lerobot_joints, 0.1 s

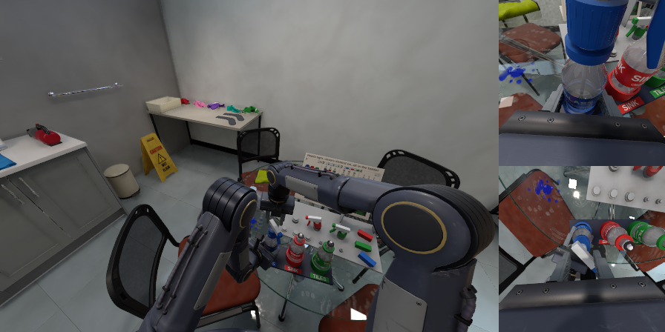R joints -32 35 -4 88 -16 68 40, 462 -30 233, 0 1 -100, -7 -100 -1, 40. L joints -39 61 -21 127 -9 -55 1, 460 -29 61, 69 -48 -55, -57 -82 0, 57. Torso joints 477. Base. Camera 60 11 759, 81 11 -57, 13 -99 0
{"right_j1.pos": -31.8, "right_j2.pos": 35.0, "right_j3.pos": -4.1, "right_j4.pos": 87.6, "right_j5.pos": -16.4, "right_j6.pos": 67.8, "right_j7.pos": 39.8, "right_grip.pos": 36, "left_j1.pos": -39.0, "left_j2.pos": 61.3, "left_j3.pos": -21.1, "left_j4.pos": 127.2, "left_j5.pos": -8.7, "left_j6.pos": -54.6, "left_j7.pos": 1.4, "left_grip.pos": 52, "t1.pos": 477.4, "forward.pos": 0.0, "left.pos": 0.0, "turn_left.pos": 0.0}

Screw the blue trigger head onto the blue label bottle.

{"right_j1.pos": -28.0, "right_j2.pos": 36.1, "right_j3.pos": 1.1, "right_j4.pos": 88.7, "right_j5.pos": -20.0, "right_j6.pos": 66.4, "right_j7.pos": 18.2, "right_grip.pos": 36, "left_j1.pos": -39.0, "left_j2.pos": 61.4, "left_j3.pos": -21.1, "left_j4.pos": 127.2, "left_j5.pos": -8.7, "left_j6.pos": -54.7, "left_j7.pos": 1.4, "left_grip.pos": 47, "t1.pos": 477.5, "forward.pos": 0.0, "left.pos": 0.0, "turn_left.pos": 0.0}
